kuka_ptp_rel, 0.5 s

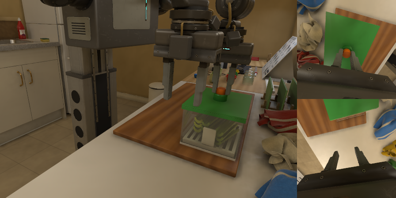R joints 115 38 -118 115 -71 13 69, 480 -279 189, 0 0 -100, 100 10 0, 50. L joints 108 -16 -114 75 -66 24 97, 505 -86 161, 1 0 -100, -100 -9 -1, 23. Torso joints 731. Base. Camera 631 -616 318, -53 77 -35, 82 57 3

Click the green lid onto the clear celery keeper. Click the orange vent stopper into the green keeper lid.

R: PTP_REL {A1 0.11, A2 0.09, A3 0.09, A4 0.57, A5 -0.02, A6 -0.18, A7 0.47}
L: PTP_REL {A1 0.92, A2 0.38, A3 0.88, A4 0.81, A5 -0.62, A6 0.25, A7 0.32}
L: GRIP(12.0)
